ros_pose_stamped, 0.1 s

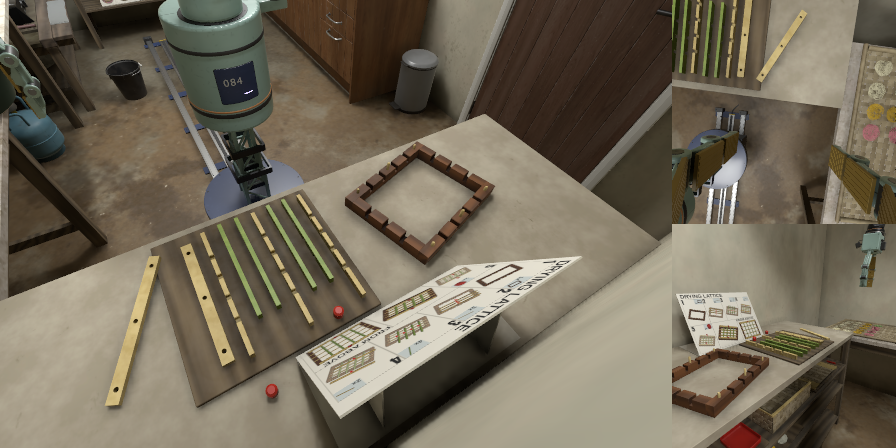R 454 -490 335, 0 0 -100, 0 -100 0, 139. Camera 1128 -228 680, -51 32 -80, 49 87 3
pose: {position: {x: 0.4539, y: -0.4899, z: 0.3355}, orientation: {x: -1.000, y: 0.000, z: 0.001, w: 0.001}}
gripper: {position: 0.1389}

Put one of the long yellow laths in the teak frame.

pose: {position: {x: 0.4793, y: -0.4493, z: 0.3155}, orientation: {x: -1.000, y: 0.000, z: 0.000, w: 0.000}}
gripper: {position: 0.0990}
